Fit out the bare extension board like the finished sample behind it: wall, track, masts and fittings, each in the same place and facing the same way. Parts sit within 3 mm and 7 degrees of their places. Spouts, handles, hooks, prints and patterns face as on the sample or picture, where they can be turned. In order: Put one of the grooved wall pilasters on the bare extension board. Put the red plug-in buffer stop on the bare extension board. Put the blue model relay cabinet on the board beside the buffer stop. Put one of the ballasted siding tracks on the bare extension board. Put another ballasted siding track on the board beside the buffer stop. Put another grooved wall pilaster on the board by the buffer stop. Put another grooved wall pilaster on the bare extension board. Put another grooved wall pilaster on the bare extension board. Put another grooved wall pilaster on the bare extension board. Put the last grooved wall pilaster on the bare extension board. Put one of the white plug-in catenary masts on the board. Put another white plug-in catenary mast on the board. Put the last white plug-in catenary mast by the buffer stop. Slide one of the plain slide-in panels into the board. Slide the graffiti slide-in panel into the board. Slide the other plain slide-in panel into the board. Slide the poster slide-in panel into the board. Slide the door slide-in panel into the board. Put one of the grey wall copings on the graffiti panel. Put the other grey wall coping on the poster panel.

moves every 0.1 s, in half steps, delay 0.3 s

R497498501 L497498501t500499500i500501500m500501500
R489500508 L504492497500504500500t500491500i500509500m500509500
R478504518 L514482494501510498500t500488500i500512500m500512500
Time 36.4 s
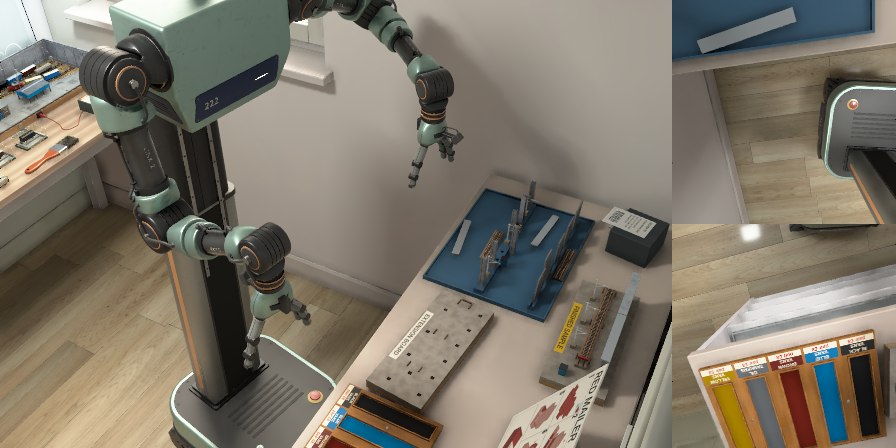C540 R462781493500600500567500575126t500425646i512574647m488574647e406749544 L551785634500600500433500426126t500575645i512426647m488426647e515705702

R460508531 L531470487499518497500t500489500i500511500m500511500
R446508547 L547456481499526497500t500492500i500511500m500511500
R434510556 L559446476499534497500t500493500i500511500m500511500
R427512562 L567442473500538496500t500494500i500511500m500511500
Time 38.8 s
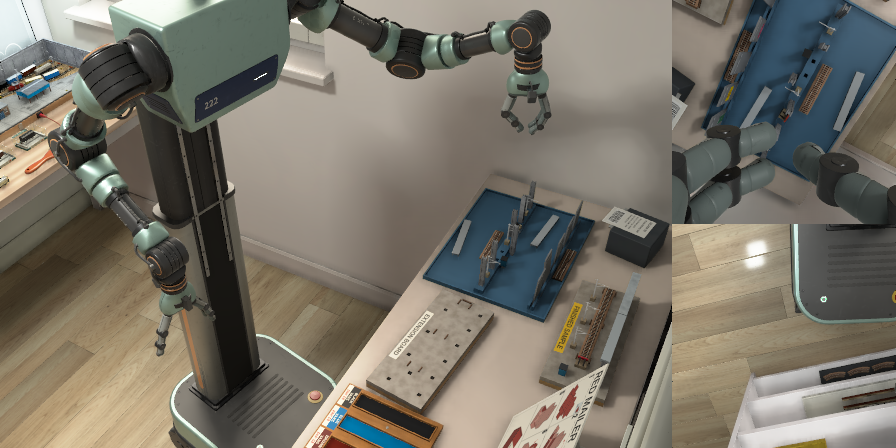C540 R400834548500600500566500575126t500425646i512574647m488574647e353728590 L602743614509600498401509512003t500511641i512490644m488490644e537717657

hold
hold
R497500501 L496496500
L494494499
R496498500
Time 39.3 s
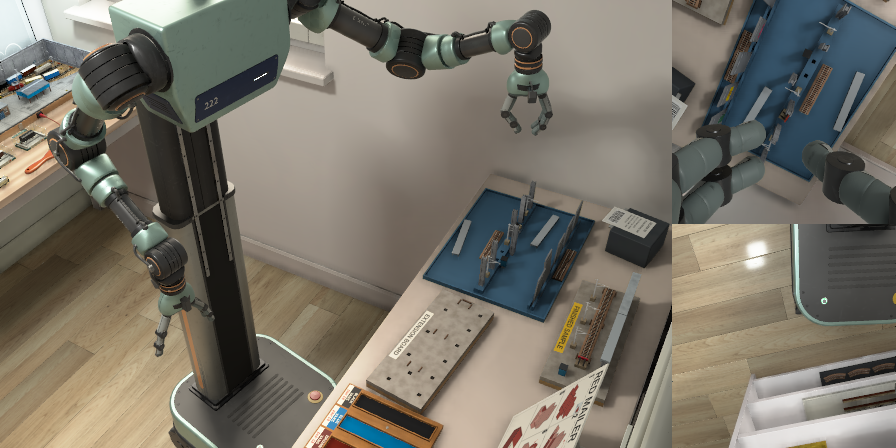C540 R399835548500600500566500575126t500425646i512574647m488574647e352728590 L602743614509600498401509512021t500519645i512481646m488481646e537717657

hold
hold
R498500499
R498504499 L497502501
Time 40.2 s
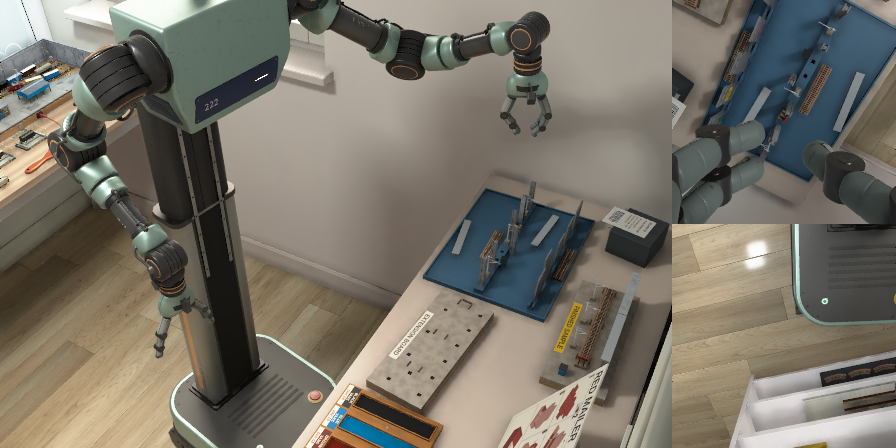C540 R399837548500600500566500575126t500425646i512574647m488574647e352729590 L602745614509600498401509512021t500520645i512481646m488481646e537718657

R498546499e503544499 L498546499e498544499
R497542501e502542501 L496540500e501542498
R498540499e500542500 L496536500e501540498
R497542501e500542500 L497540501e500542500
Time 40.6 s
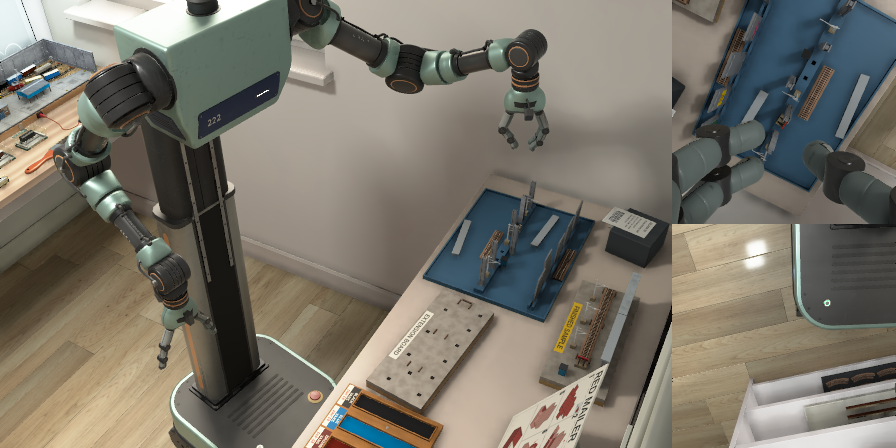C540 R399847548500600500566500575126t500425646i512574647m488574647e353738590 L602756614509600498401509512021t500520645i512481646m488481646e537727657

R497540501e500540500 L497538501e501540498
R497540501e499540502 L497538501e501540498
R498540499e500542500 L496538498e501542498
R498540499e500542500 L498538499e501542498
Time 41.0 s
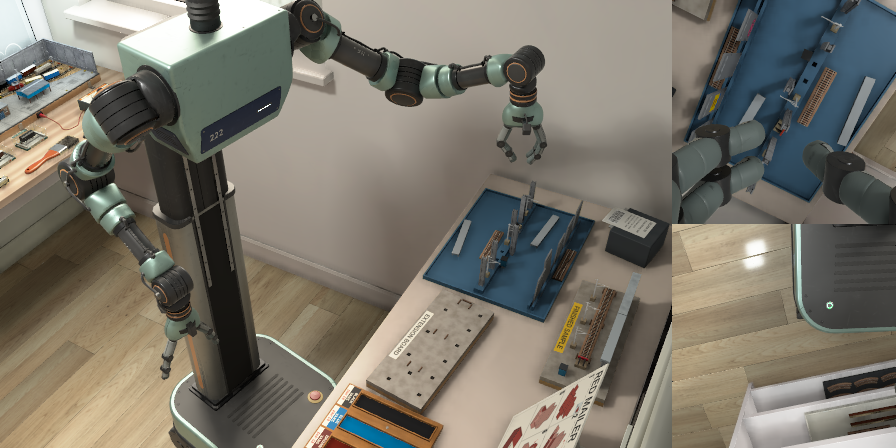C540 R399858548500600500566500575126t500425646i512574647m488574647e353750590 L602766614509600498401509512021t500520645i512481646m488481646e536738657

R498542499e500542500 L497538501e501542498
R498542499e500542500 L497538501e500542500
R497536501e498540504 L496534500e503540499
R497526501e496534504 L496524500e504536497
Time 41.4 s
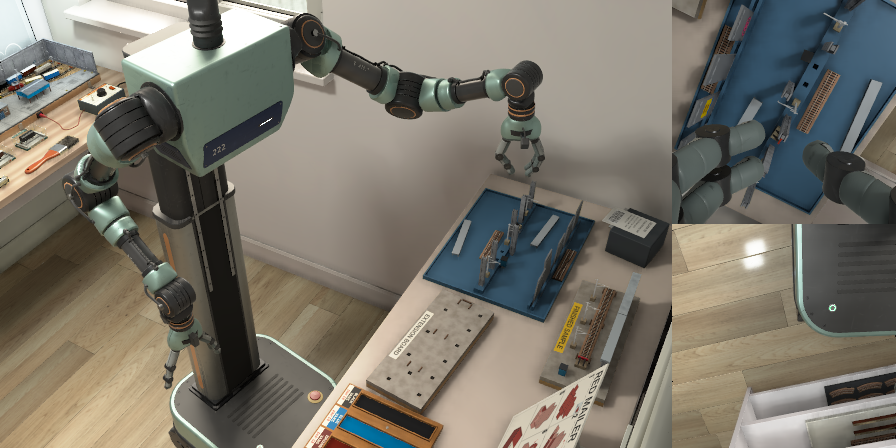C540 R399865548500600500566500575126t500425646i512574647m488574647e353756590 L602774614509600498401509512021t500520645i512481646m488481646e536745657

L497508501500500500500
hold
hold
hold
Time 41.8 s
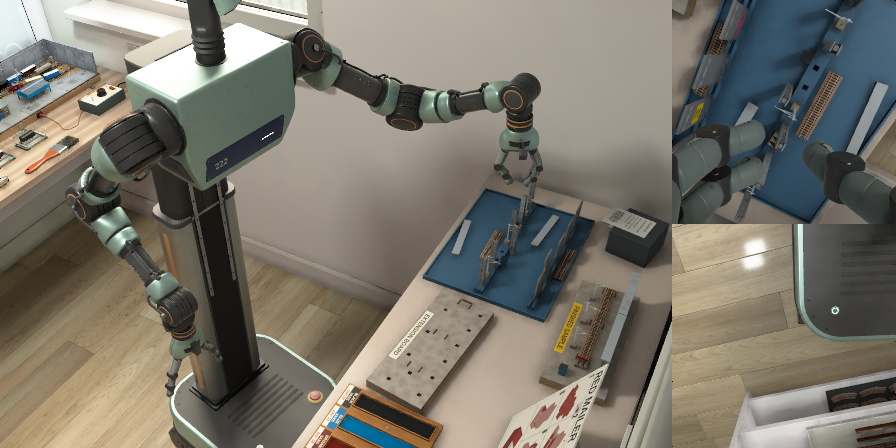C540 R399872548500600500566500575126t500425646i512574647m488574647e352765590 L601780614508600498401509512021t500520645i512481646m488481646e537754657

hold
L498506499500500504500
L501512498501500507500
L501514498502500510500
L501512498503500508500
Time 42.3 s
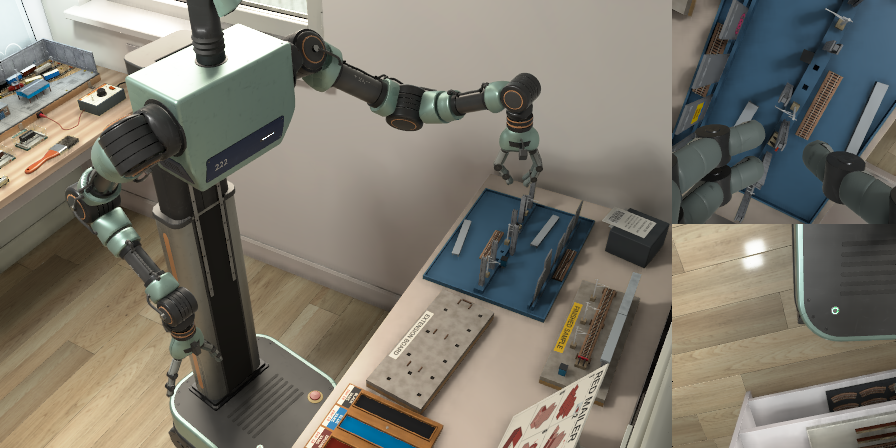C540 R399872548500600500566500575126t500425646i512574647m488574647e352765590 L601780614508600498401508512021t500520645i512481646m488481646e537754657

L500506500
hold
L497498501500500500500
hold
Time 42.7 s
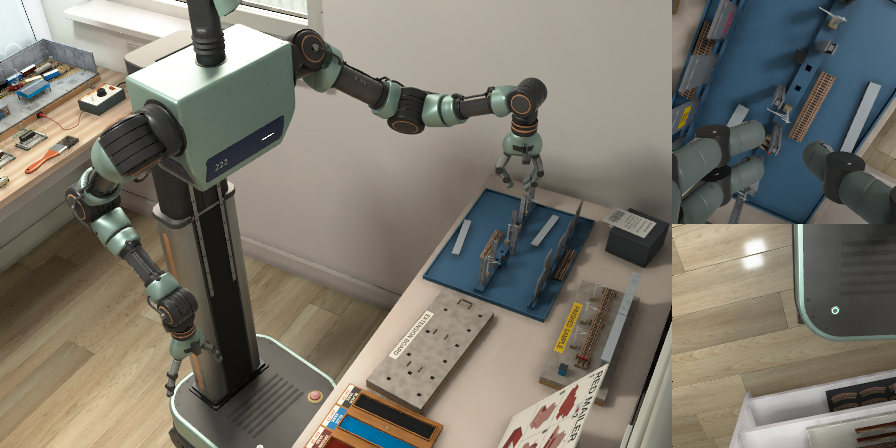C540 R399872548500600500566500575126t500425646i512574647m488574647e352765590 L602784614502600499401502512021t500520645i512481646m488481646e538754653

hold
R500500500 L496496500500490500500
L497496501500478500500
L499498502500462500500
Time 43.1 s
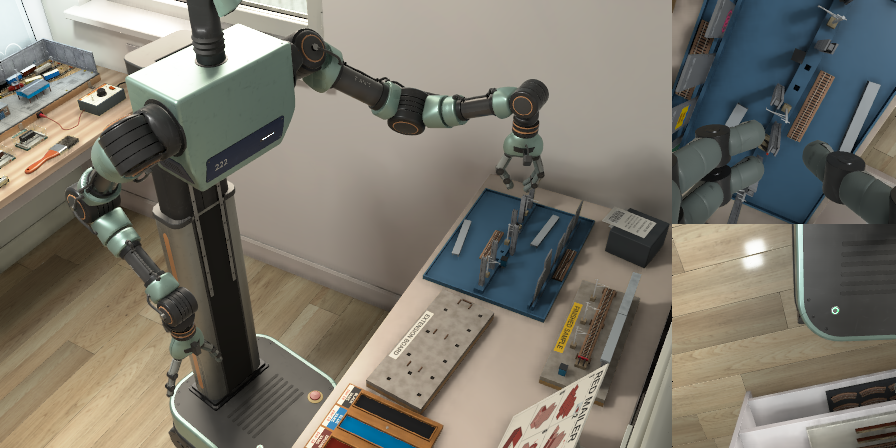C540 R399872548500600500566500575126t500425646i512574647m488574647e352765590 L602784614501600499401501512021t500520645i512481646m488481646e538754653

L499498502500448500500
L497500501500438500500
L497500501500434500500
L499502502500434500500
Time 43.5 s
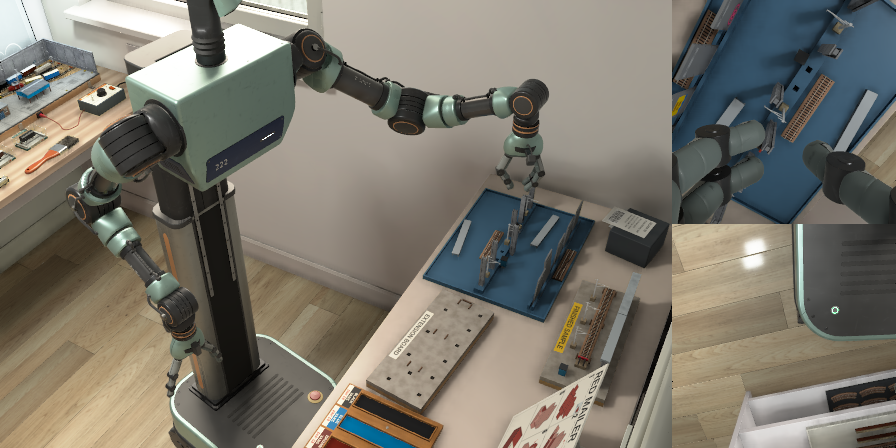C540 R399872548500600500566500575126t500425646i512574647m488574647e352765590 L602784614501600499400501497021t500520645i512481646m488481646e538754653

L499504502500434500500
L499506502500434500500
L499510502500432500500
L499514502500432500500
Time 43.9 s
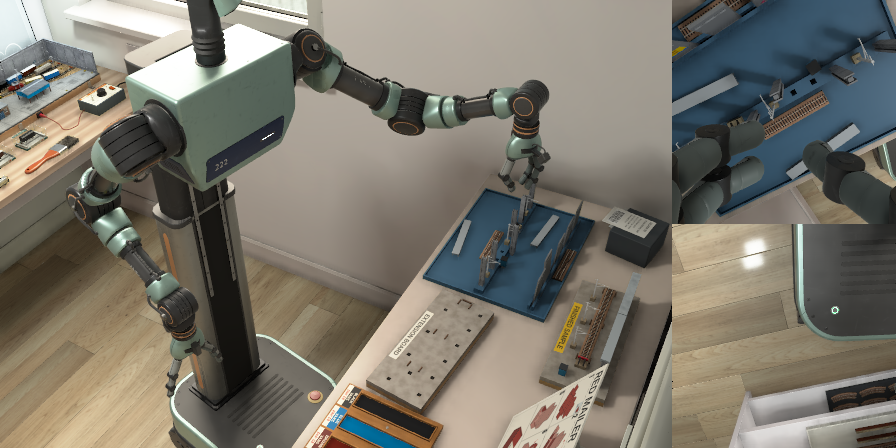C540 R399872548500600500566500575126t500425646i512574647m488574647e352765590 L602784615501600500413501451021t500520645i512481646m488481646e538754653

L497522501500430500500
L497534501501432498500
L499548502501436498500
L499568502500452500500
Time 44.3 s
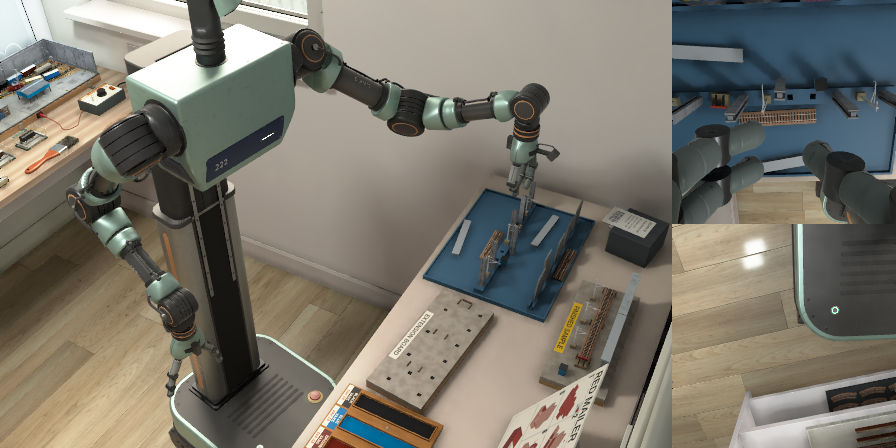C540 R399872548500600500566500575126t500425646i512574647m488574647e352765590 L603787615501600500447501415021t500520645i512481646m488481646e537755652

L498578499500474500500
L498568499501488498500
L498544499
L497520501
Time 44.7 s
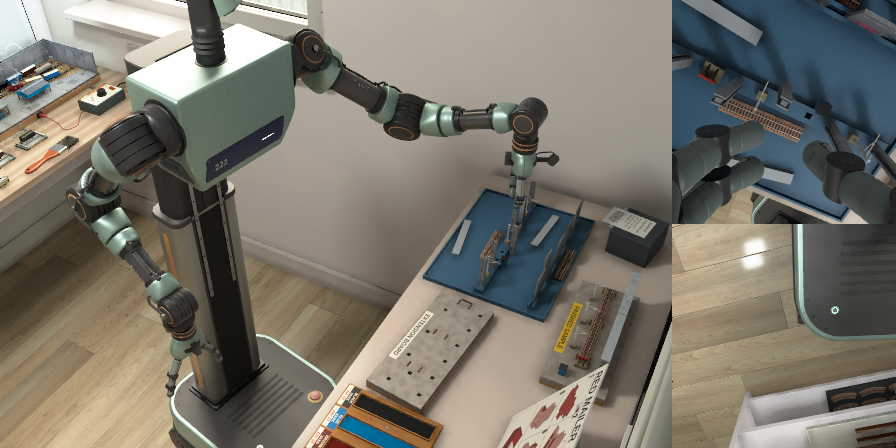C540 R399872548500600500566500575126t500425646i512574647m488574647e352765590 L603800615500600501491501400021t500520645i512481646m488481646e534759651

hold
hold
hold
L498512499500498500500
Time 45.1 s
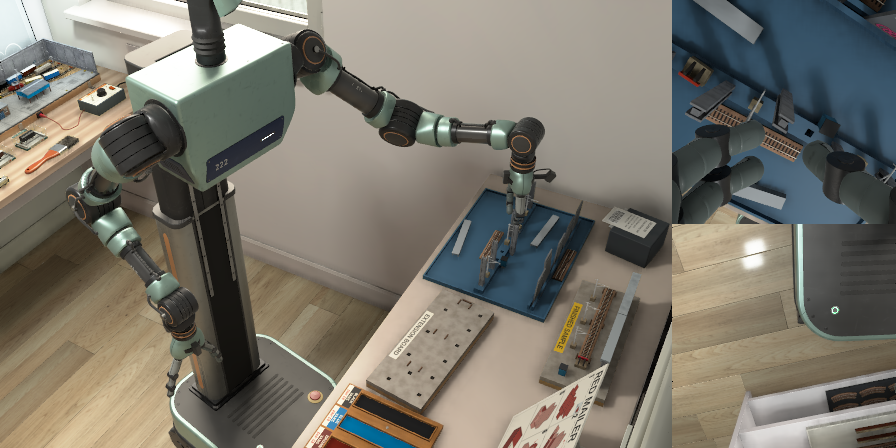C540 R399872548500600500566500575126t500425646i512574647m488574647e352765590 L603809615501600502494502400021t500520645i512481646m488481646e533761651

L500526500499496502500
L498536499499496502500
L498538499
L496534500
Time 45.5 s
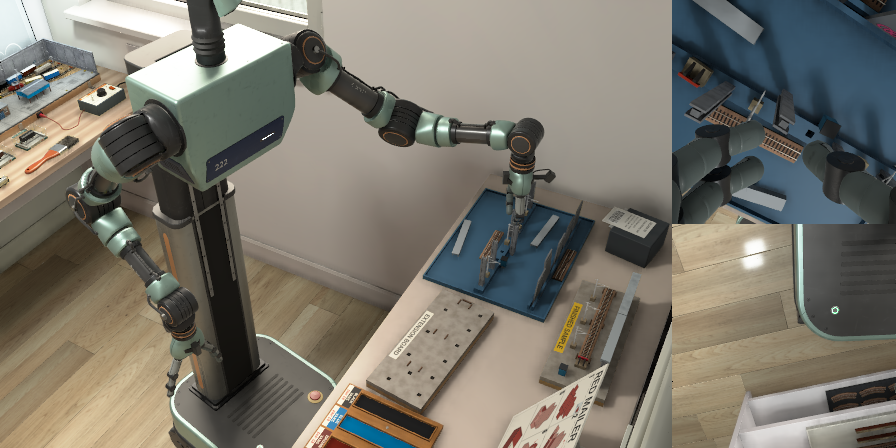C540 R399872548500600500566500575126t500425646i512574647m488574647e352765590 L603810615501600502494502400021t500520645i512481646m488481646e533761650

L497524501
L497512501
hold
hold
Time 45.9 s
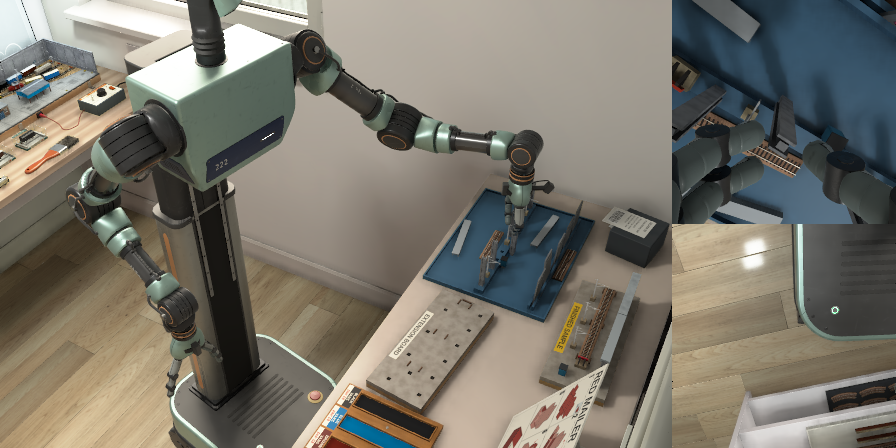C540 R399872548500600500566500575126t500425646i512574647m488574647e352765590 L603819615500600501496501400021t500520645i512481646m488481646e531762648

L498496499
hold
hold
L498496499
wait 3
Lt500493499i500507498
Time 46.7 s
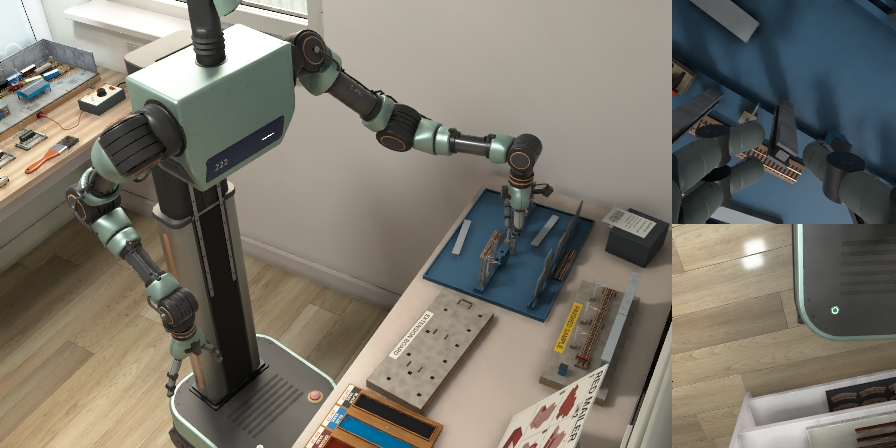C540 R399872548500600500566500575126t500425646i512574647m488574647e352765590 L603820615500600501496501400021t500520645i512481646m488481646e531763648

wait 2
Lt500494498i500506498
Lt500494498i500506498
Lt500494499
Li500506497
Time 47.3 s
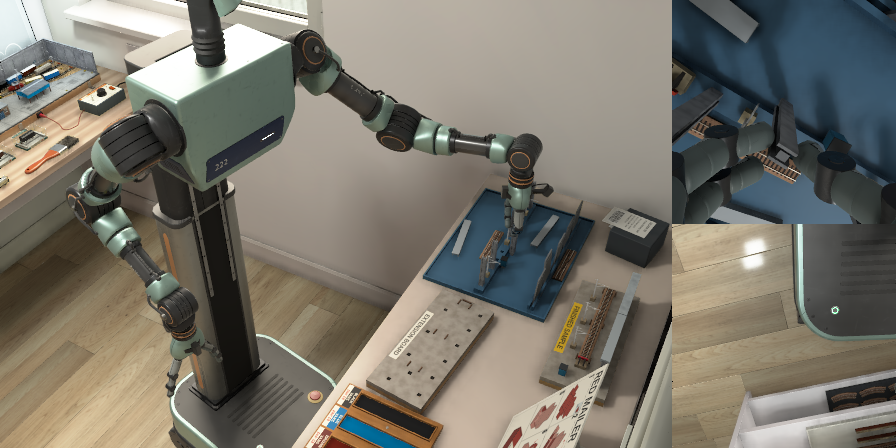C540 R399872548500600500566500575126t500425646i512574647m488574647e352765590 L603820615500600501496501400012t500513644i512487645m488481646e531763648

hold
hold
L500484500i500506498
L500470500
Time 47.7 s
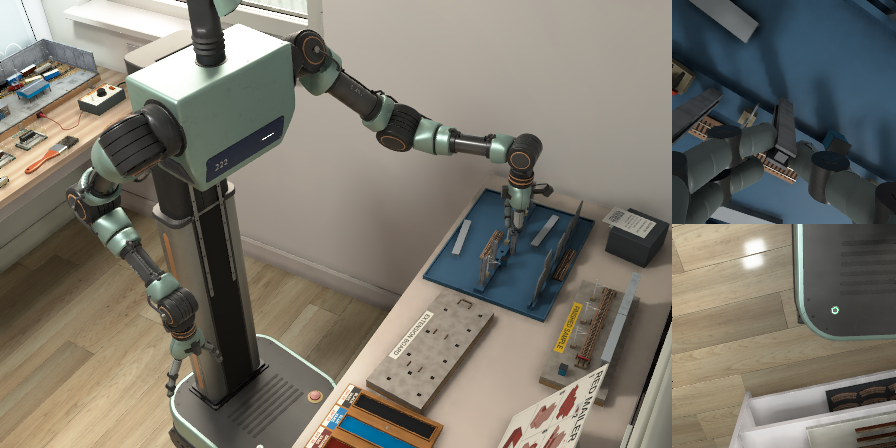C540 R399872548500600500566500575126t500425646i512574647m488574647e352765590 L603820615500600501496501400009t500510644i512488644m488481646e531763648

L497452501
L496442498
L491426487
L484420470500498500500
